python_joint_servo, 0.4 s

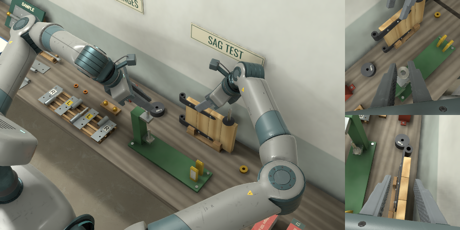R joints 100 35 -94 84 -61 67 -45, 692 -87 190, 3 53 -85, 100 -1 3, 46. L joints 94 31 -70 129 77 -89 -119, 542 27 244, 44 -32 -84, -59 -81 -1, 23. Torso joints 638. Base. Camera -53 -544 1196, 49 39 -78, 62 -79 -1
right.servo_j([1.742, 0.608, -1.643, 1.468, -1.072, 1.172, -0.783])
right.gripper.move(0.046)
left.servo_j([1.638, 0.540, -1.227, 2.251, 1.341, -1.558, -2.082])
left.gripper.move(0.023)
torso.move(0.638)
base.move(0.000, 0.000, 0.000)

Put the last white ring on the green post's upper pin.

left.servo_j([1.602, 0.550, -1.247, 2.275, 1.291, -1.541, -2.074])
left.gripper.move(0.017)
